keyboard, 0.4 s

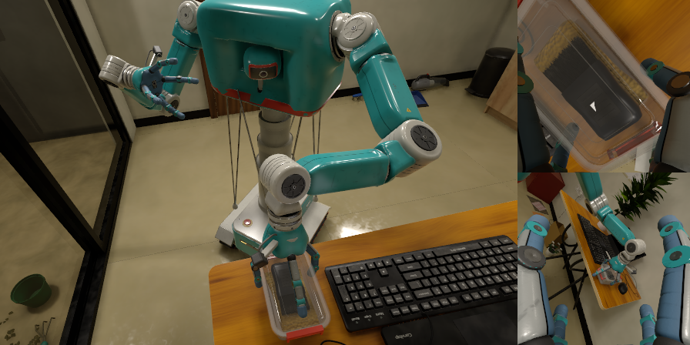R -222 317 666, 89 7 -45, -44 -9 -89, 126, tips 0 -73 123, 72 0 123, 0 72 123, -72 0 123. L 31 525 268, 2 95 -33, -98 -6 -21, 91, tips 0 54 124, 93 0 111, 0 -50 123, -93 0 111. Camera 565, -3 67 74, 100 4 0

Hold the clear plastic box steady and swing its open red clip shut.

R> a3 f5 s3 i2 l1 L> a2 r24 w8 e1 x16 thumb 0 -4 -2 index -6 0 4 middle 0 8 -6 ring 6 0 4
